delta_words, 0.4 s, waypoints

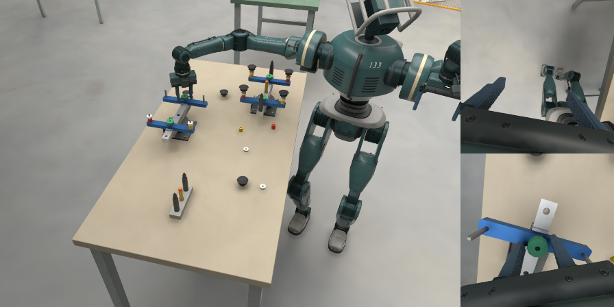R -202 950 1431, -1 100 1, 96 1 28, 46. L 678 722 1010, 0 100 0, -87 0 49, 110. Base. Camera 1065, 0 67 74, 100 -1 0

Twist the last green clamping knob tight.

R right 0 ccw 49 L right 0
